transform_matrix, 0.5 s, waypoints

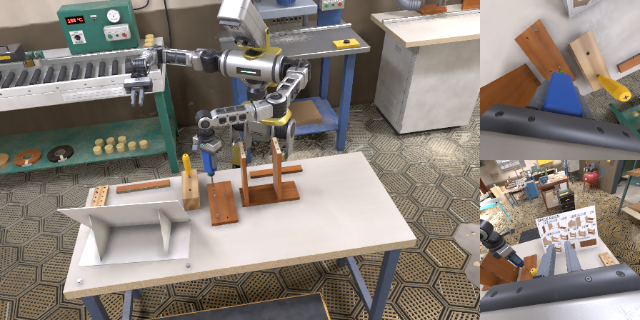R 502 -335 415, 84 41 -36, 44 -90 0, 20. L 532 -13 203, 1 -1 -100, -24 -97 1, 42. Base. Camera 1615 657 1194, -71 -35 -62, -39 92 -7
right matrix: 0.322 0.435 0.841 0.502 0.157 -0.900 0.406 -0.335 0.933 0.001 -0.359 0.415; gripper: 0.020
left matrix: 0.971 -0.241 0.007 0.532 -0.241 -0.970 -0.010 -0.013 0.009 0.008 -1.000 0.203; gripper: 0.042
base: 0.000 0.000 0.000

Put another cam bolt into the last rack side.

right matrix: 0.324 0.435 0.840 0.504 0.157 -0.900 0.406 -0.336 0.933 0.000 -0.360 0.415
left matrix: 0.969 -0.247 -0.001 0.532 -0.247 -0.969 -0.010 -0.012 0.002 0.010 -1.000 0.189; gripper: 0.032
